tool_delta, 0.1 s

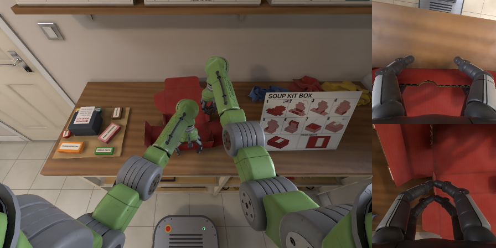R 120 635 535, 0 100 -1, -100 0 -8, 0, tips 18 -6 147, 18 7 147, -18 7 147, -18 -7 147. L 10 728 356, 3 98 -21, -99 0 -11, 79, tips 19 47 147, 18 -48 147, -18 -47 147, -18 49 147. Base. Head 0 55. Camera 750, 0 82 57, 100 0 0

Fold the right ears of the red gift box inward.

R474500496500498499500t501505498i500493497m500493497r500507497 L499501514500503500501t500500500i500500500m500495501r500492501
